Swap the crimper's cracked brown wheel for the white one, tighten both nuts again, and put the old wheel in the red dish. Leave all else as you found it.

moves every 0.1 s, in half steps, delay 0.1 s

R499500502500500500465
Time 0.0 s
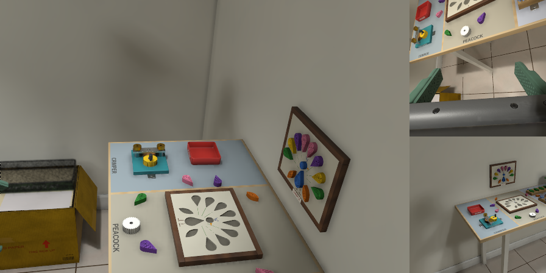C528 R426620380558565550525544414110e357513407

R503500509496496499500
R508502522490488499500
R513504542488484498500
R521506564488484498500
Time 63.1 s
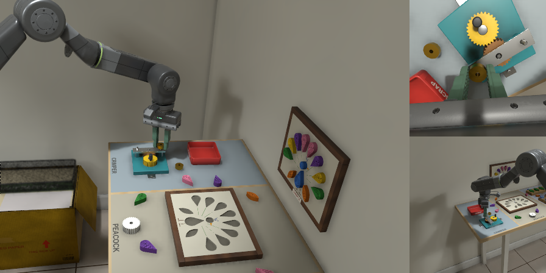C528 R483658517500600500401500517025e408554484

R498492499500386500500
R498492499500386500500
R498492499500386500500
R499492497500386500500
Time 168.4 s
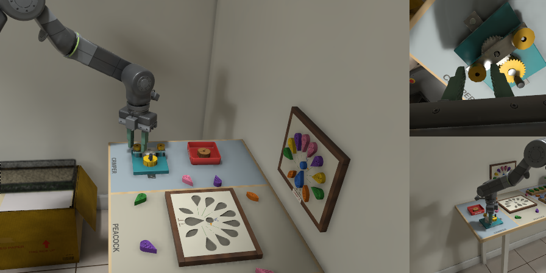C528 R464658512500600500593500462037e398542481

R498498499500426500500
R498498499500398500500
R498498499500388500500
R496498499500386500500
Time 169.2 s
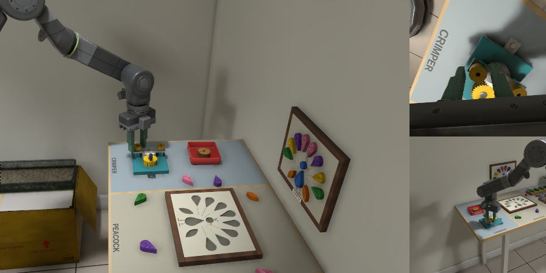C528 R464658512500600500557500582037e398542481

R498498499500386500500
R499498497500386500500
R499498497500386500500
R499498497500386500500
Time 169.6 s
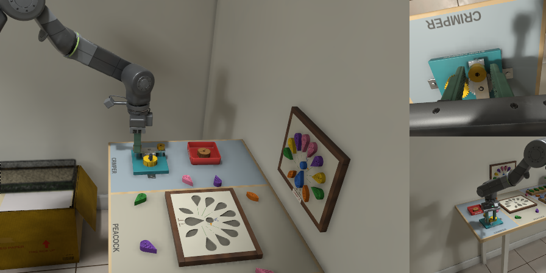C528 R464658512500600500474500597037e398542481

R498498499500388500500
R498498499500388500500
R498498499500386500500
R499498497500386500500
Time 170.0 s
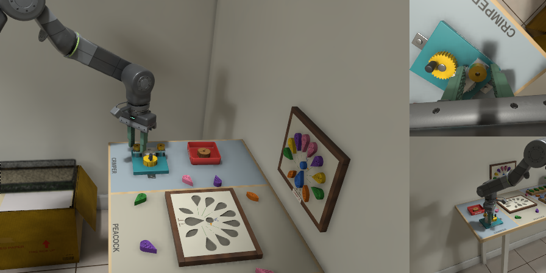C528 R464658512500600500409500542037e398542481

R499498497500386500500
R499498497502386501500
R498498499502388501500
R498498499501388498500
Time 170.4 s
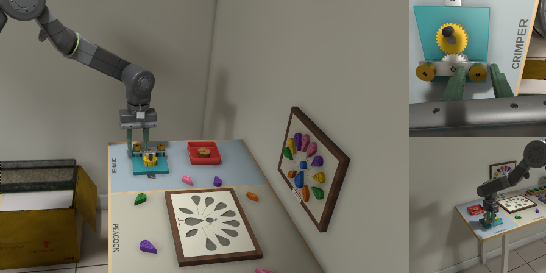C528 R464658512499600500410499457037e398542481

R498498499501386498500
R499498497500386500500
R499498497500386500500
R499498497500412500476
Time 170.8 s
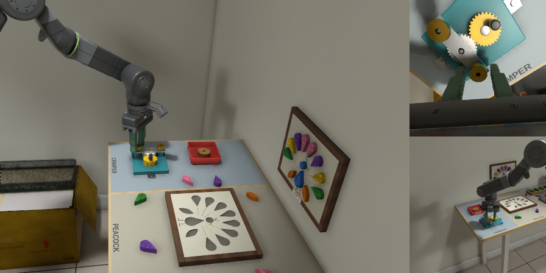C528 R464658512500600500474500403037e398542481

R496498499500460500500
R498498499
hold
hold
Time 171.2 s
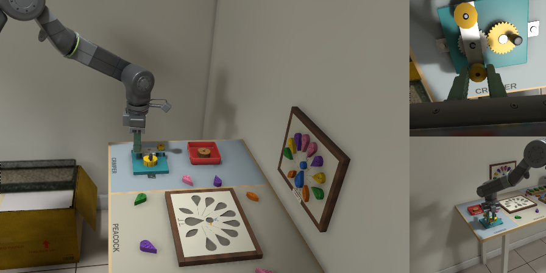C528 R464658512500600500514500401025e398542481

hold
R498496499501526498500
R498498499501572498500
R498498499500602500500
R499498497500612500500
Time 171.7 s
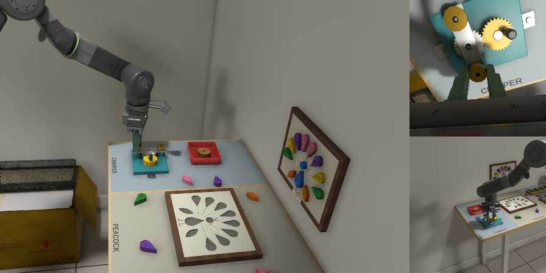C528 R464658512500600500488500401025e398542481

R499498497500614500500
R499498497500614500500
R499498497500614500500
R498498499500614500500
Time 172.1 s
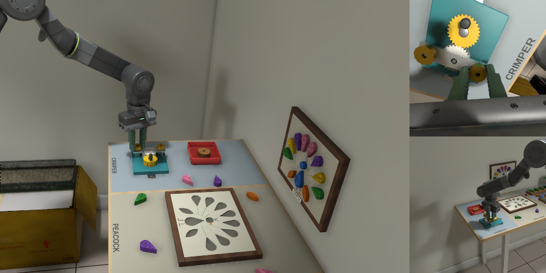C528 R464658512500600500417500445025e398542481

R498498499500614500500
R498498499500612500500
R499498497500612500500
R499498497500614500500
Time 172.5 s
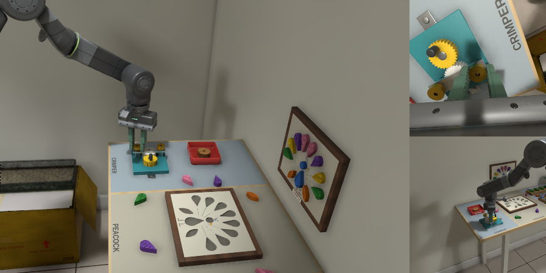C528 R464658512500600500404500528025e398542481

R499498497500614500500
R499498497500614500500
R498498499500614500500
R498498499500614500500
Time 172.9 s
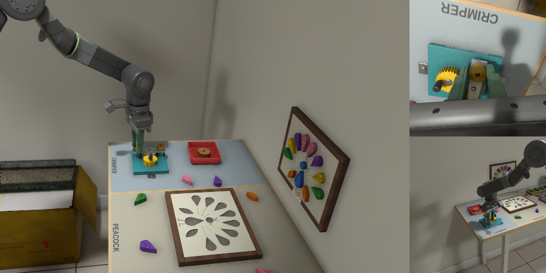C528 R464658512500600500460500592025e398542481

R498498499500614500500
R498498499500614500500
R498498499500612500500
R498498499500612500500
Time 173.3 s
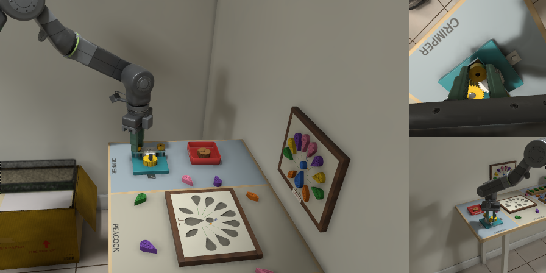C528 R464658512500600500545500589025e398542481

R498498499500614500500
R498498499500614500500
R498498499500614500500
R498498499500614500500
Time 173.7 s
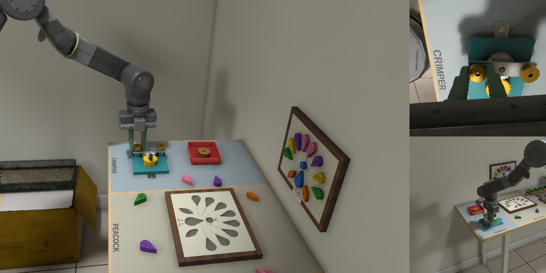C528 R464658512500600500597500523025e398542481

R498496499500588500500
R498496499500540500500
R498496499500510500500
hold
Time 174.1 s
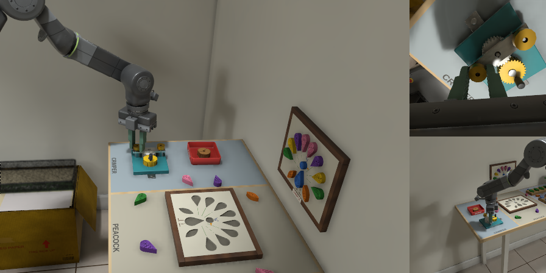C528 R464658512500600500593500463025e398542481

hold
R498496499500500500512
hold
hold
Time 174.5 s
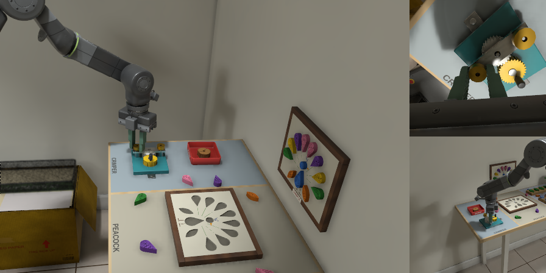C528 R464658512500600500593500462027e398542481

R499498497
R499500497500472500500
R499500497500426500500
R499498497500396500500
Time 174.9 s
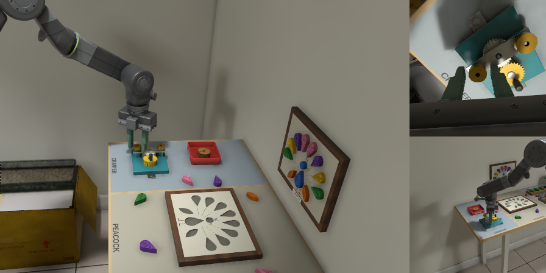C528 R464658512500600500598500478037e398542481

R499498497500388500500
R498498499500388500500
R498498499500388500500
R498498499500386500500
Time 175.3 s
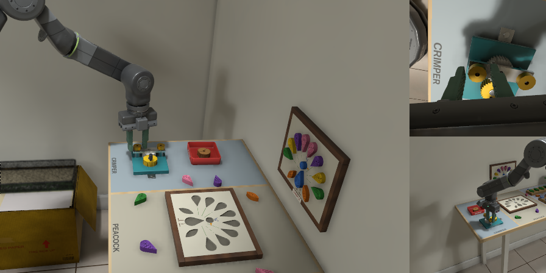C528 R464658512500600500581500559037e398542481

R497498497500386500500
R497498497500386500500
R499498497500386500500
R500498500500388500500
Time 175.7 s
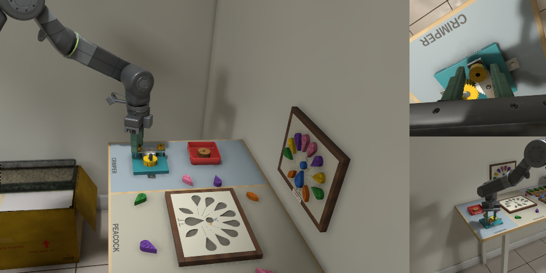C528 R464658512500600500506500600037e398542481

R498498499500388500500
R497498497500386500500
R499498497500386500500
R499498497500386500500
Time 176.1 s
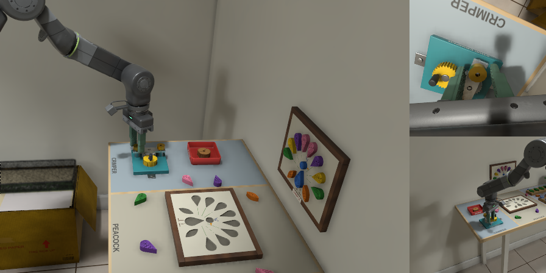C528 R464658512500600500428500569037e398542481

R498498499500386500500
R498498499501388498500
R498498499501388498500
R499498497500386500500
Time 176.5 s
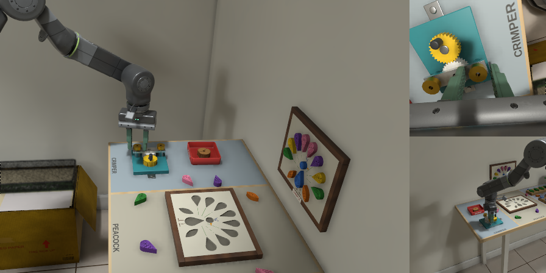C528 R464658512500600500401500489037e398542481

R499498497500386500500
R499498497500386500500
R498496499500386500500
R498498499500388500500
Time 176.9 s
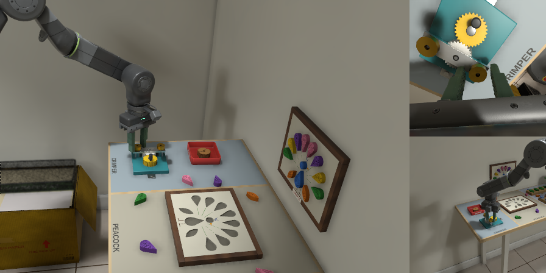C528 R464658512499600500445500417037e398543481

R498498499501388498500
R499498497501412498476
R497498497500458500500
hold
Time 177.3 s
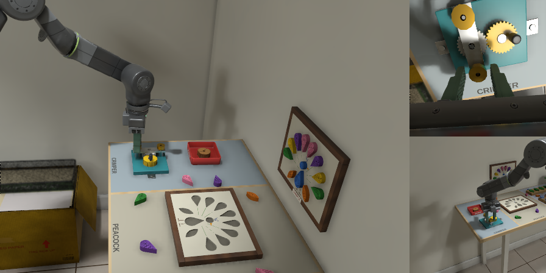C528 R464658512500600500513500401037e398542481

R498498499
hold
hold
R498498499500526500500
R498498499500570500500
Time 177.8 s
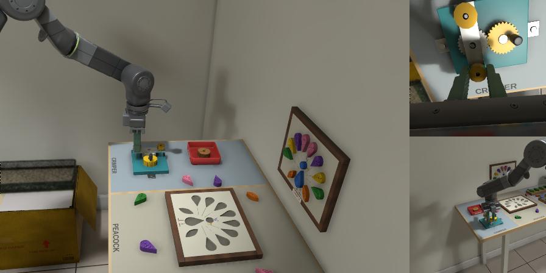C528 R464658512500600500514500401025e398542481

R499498497500600500500
R499498497500608500500
R499498497500610500500
R499498497500610500500
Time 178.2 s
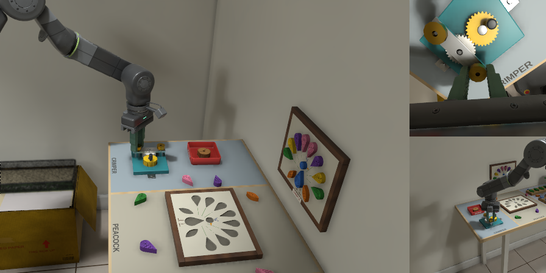C528 R464658512500600500450500414025e398542481

R499498497500610500500
R499498497500610500500
R499498497500610500500
R499498497500610500500
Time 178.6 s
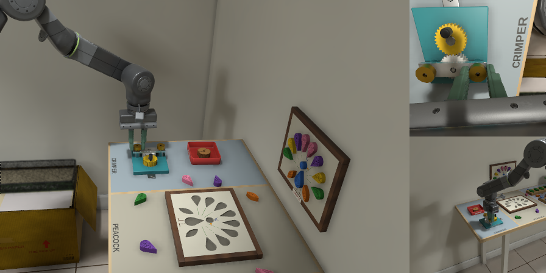C528 R464658512500600500402500480025e398542481

R499498497500610500500
R499498497500610500500
R498498499500608500500
R498498499500608500500
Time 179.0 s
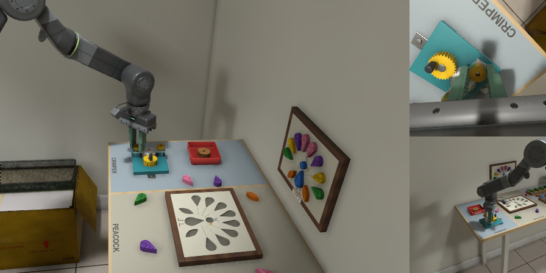C528 R464658512500600500420500560025e398542481

R498498499500610500500
R499498497500610500500
R499498497500610500500
R499498497500610500500
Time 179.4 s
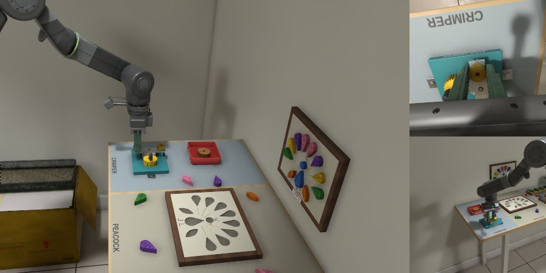C528 R464658512500600500492500600025e398542481

R498498499500610500500
R498498499500610500500
R498498499500610500500
R498498499500610500500
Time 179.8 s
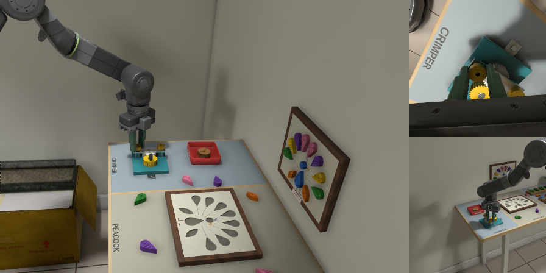C528 R464658512500600500569500572025e398542481

R498498499500584500500
R498498499500542500500
R499498497
hold
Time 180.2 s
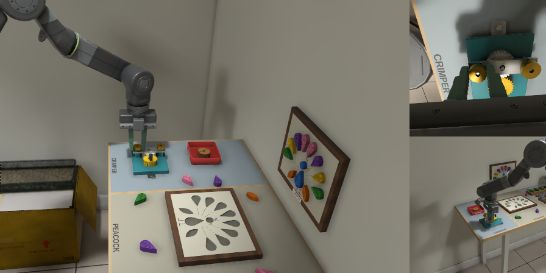C528 R464658512500600500597500522026e398543481

hold
R499498497500502500514
hold
hold
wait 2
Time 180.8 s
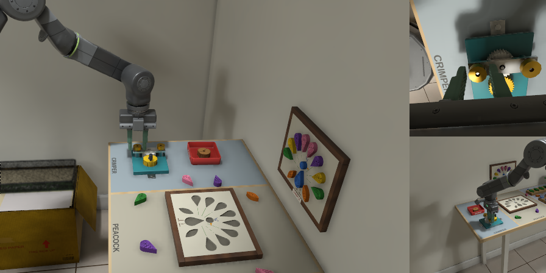C528 R464658512500600500598500521040e398543481

hold
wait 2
R498476499
R499454497503500499500
R504440489509506499500
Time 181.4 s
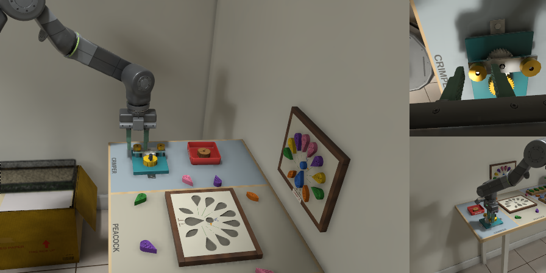C528 R464657512500600500598500521039e397542481

R510438478518514498540
R518438466528520497500
R522440459534524499500
R522444459538526500500
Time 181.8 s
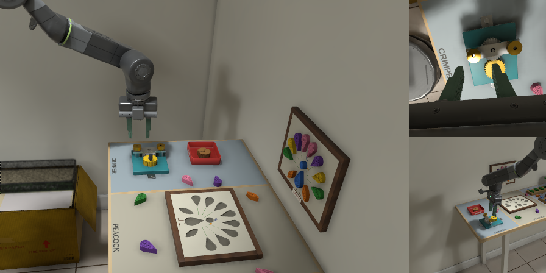C528 R467643508502599513599496511052e394534471

R521450463540526501500
R516460472539526503500
R509474480537522504500
R503486491522514503500
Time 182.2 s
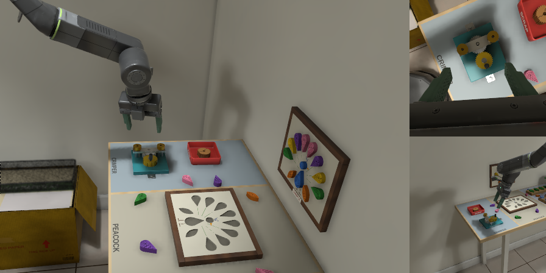C528 R471633500507591541599497490079e392527458

hold
R498498499502500501500
hold
R499500497
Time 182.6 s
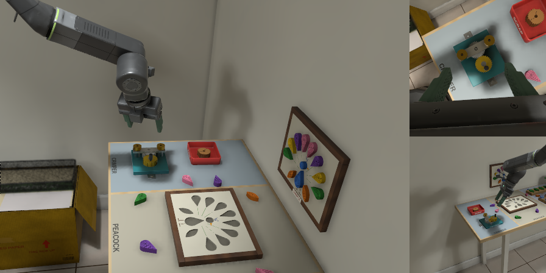C528 R472631499508587549599500484079e392527455

hold
hold
hold
R496500499
hold
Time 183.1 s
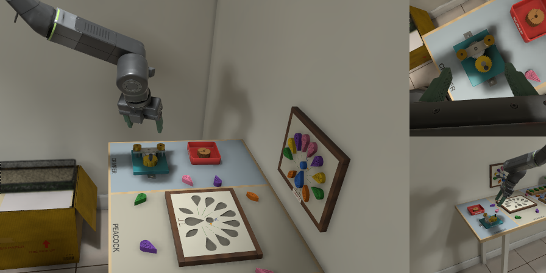C528 R472631499508587549599500484079e392527455

hold
R498498499
hold
hold
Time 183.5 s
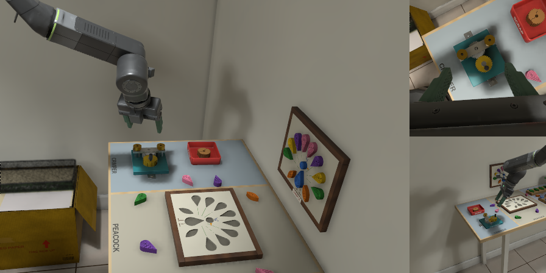C528 R472632499508587549599500484079e392527455

hold
hold
hold
hold
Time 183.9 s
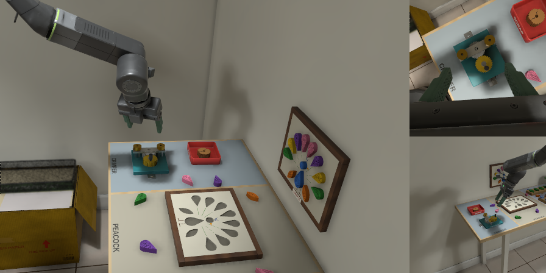C528 R472632499508587549599500484079e392527455

done
